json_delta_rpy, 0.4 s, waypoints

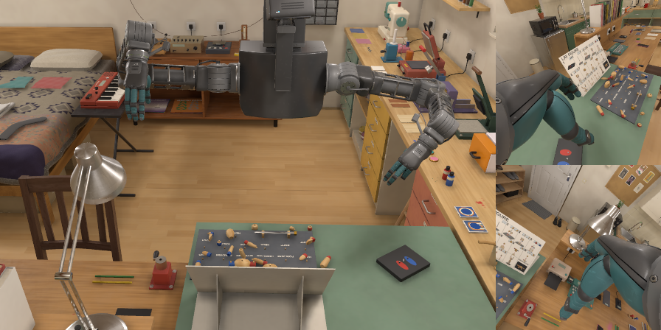R 478 -435 609, 0 0 -100, 100 0 0, 96, tips 15 -12 123, 21 106 124, 4 106 125, -13 107 122. L 432 363 355, -24 -35 -91, -82 57 -1, 76, tips 15 -1 124, 24 -90 125, 6 -93 125, -10 -40 66. Base. Camera 1743 -88 1186, -85 -2 -52, -3 100 0

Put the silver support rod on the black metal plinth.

{"left": {"grip": 0.43, "thumb": {"thumb_x": 0.1, "thumb_y": -19.0, "thumb_z": 0.0}, "index": {"index_x": 0.0, "index_y": 19.2, "index_z": 0.2}, "middle": {"middle_x": 0.0, "middle_y": 20.3, "middle_z": 0.1}, "ring": {"ring_x": 0.0, "ring_y": 0.0, "ring_z": -0.1}}}
